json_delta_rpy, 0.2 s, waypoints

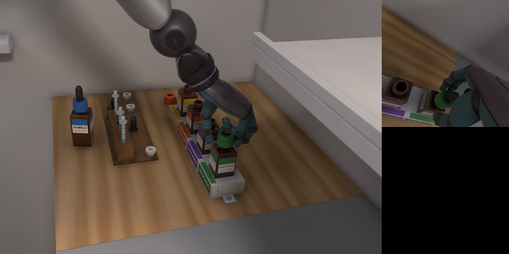R 487 -421 115, -2 1 -100, 63 -77 -3, 39, tips 15 20 124, 24 73 126, 6 73 125, -10 41 66, -22 39 60. Base. Camera -84 -709 534, 71 46 -53, 57 -82 7

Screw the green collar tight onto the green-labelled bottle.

{"arm": {"position": {"x": 2.3, "y": -2.3, "z": 5.3}, "rotation": {"roll": -0.6, "pitch": -0.9, "yaw": 24.5}, "thumb": {"thumb_x": 0.3, "thumb_y": 0.2, "thumb_z": 0.0}, "index": {"index_x": 0.6, "index_y": 0.4, "index_z": 0.0}, "middle": {"middle_x": 0.0, "middle_y": -0.4, "middle_z": 0.0}, "ring": {"ring_x": 0.0, "ring_y": 0.0, "ring_z": 0.1}, "little": {"little_x": 0.1, "little_y": 0.0, "little_z": 0.1}}, "base": {"forward": -0.1, "left": 0.1, "turn_left": 0.0}}
